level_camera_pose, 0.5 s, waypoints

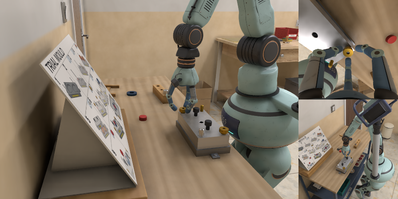R 124 346 825, -1 100 0, -52 -1 85, 36, tips 0 -25 147, 24 15 147, -22 13 147. Base. Camera 428, 0 36 93, 100 0 0
R531586456499600500448499585036t500500500i500500500m500500500 B500500500

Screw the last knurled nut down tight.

R531587456499600500448499586028t500505500i493495500m504498500
